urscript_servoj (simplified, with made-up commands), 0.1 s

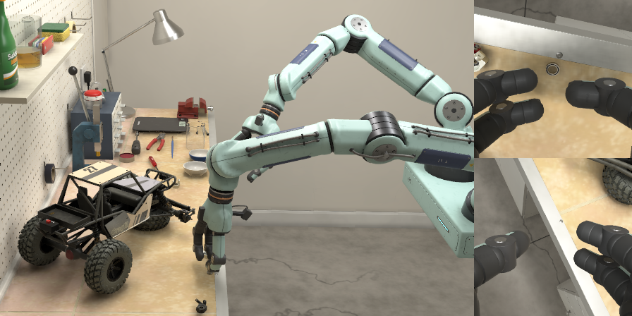R joints 21 48 42 97 131 -32 -99, 734 -51 137, 43 45 -79, 86 -48 19, 45, tips 0 -35 177, 15 32 178, -15 33 178. L joints 7 69 6 38 -49 78 -94, 835 300 31, 14 -1 -99, -25 97 -4, 21, tips 0 23 158, 15 -23 160, -15 -20 160. Torso joints 574. Camera 874 1725 860, -7 -93 -36, -100 5 4
right: servoj([0.3654, 0.8321, 0.7397, 1.6843, 2.2784, -0.5505, -1.7297])
right: rq_move(180)
right: set_thumb([0.000, -0.035, 0.177])
right: set_index([0.015, 0.032, 0.178])
right: set_middle([-0.015, 0.033, 0.178])
left: servoj([0.1186, 1.1972, 0.1087, 0.6549, -0.8530, 1.3592, -1.6450])
left: rq_move(219)
left: set_thumb([0.000, 0.023, 0.158])
left: set_index([0.015, -0.023, 0.160])
left: set_middle([-0.015, -0.020, 0.160])
set_torso([0.574])

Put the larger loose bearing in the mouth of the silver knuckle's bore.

right: rq_move(179)
right: set_index([0.015, 0.033, 0.178])
left: servoj([0.1214, 1.2026, 0.1095, 0.6577, -0.8509, 1.3479, -1.6393])
left: rq_move(221)
left: set_thumb([0.000, 0.022, 0.158])
left: set_index([0.015, -0.021, 0.160])
left: set_middle([-0.015, -0.020, 0.161])
